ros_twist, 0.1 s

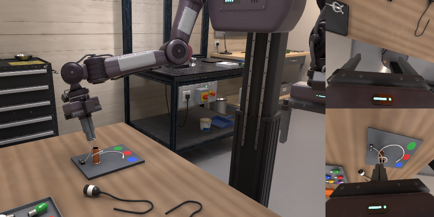R 544 -274 101, -3 34 -94, -100 -9 0, 1. L 413 331 221, 0 0 -100, 0 -100 0, 110. Base. Camera 996 440 450, -71 -64 -29, -67 74 1

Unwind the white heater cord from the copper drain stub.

right_twist: {linear: {x: 0.005, y: 0.007, z: 0.008}, angular: {x: -0.16, y: -0.14, z: 0.44}}
right_gripper: {position: 0.000}
left_twist: {linear: {x: 0.000, y: 0.000, z: 0.000}, angular: {x: 0.00, y: 0.00, z: 0.00}}
left_gripper: {position: 0.110}
cmd_vel: {linear: {x: 0.000, y: 0.000}, angular: {z: 0.00}}
